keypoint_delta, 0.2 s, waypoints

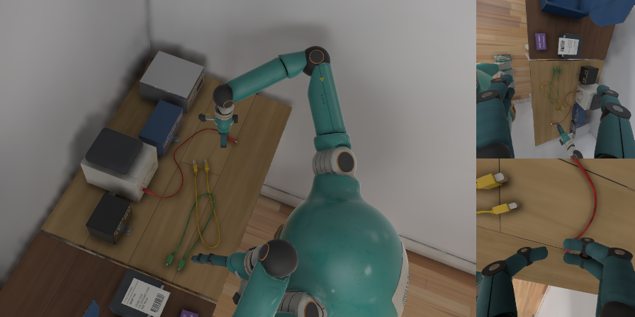R 93 1342 874, 7 100 -1, 0 1 100, 21, tips 0 -19 129, 12 18 130, -12 18 130. L 80 1036 303, -36 92 13, -87 -38 31, 126, tips 0 75 145, 12 -74 147, -12 -74 147. Base. Camera 2221, 9 86 51, 99 -11 0

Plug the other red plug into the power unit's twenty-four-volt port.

R517505524487499492511499498t500500500i500500500m500500500 L500500500 B500500500
